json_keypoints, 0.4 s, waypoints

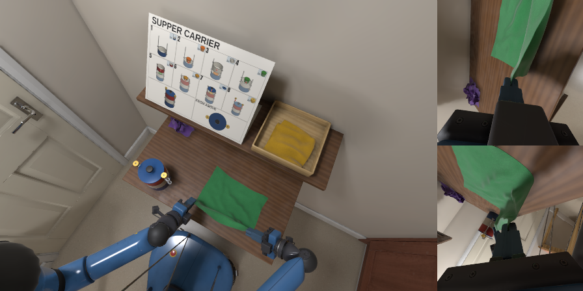R 378 -169 104, 1 84 -54, -73 -36 -59, 2. L 373 103 101, 72 -9 -69, -69 0 -72, 2. Base. Camera 293 -52 1037, 36 17 -92, 47 -88 2
{"right": {"points": [376.5, -270.0, 168.3, 386.1, -164.7, 110.4, 370.3, -172.5, 97.7]}, "left": {"points": [287.0, 113.4, 184.0, 365.7, 103.1, 93.4, 380.8, 103.1, 109.1]}, "base": [0.0, 0.0, 0.000]}

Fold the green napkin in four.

{"right": {"points": [354.5, -265.4, 142.3, 353.2, -162.8, 79.1, 336.9, -173.3, 66.7]}, "left": {"points": [254.7, 111.4, 153.7, 331.1, 103.2, 60.8, 347.3, 103.2, 77.0]}, "base": [0.2, 0.0, 0.000]}
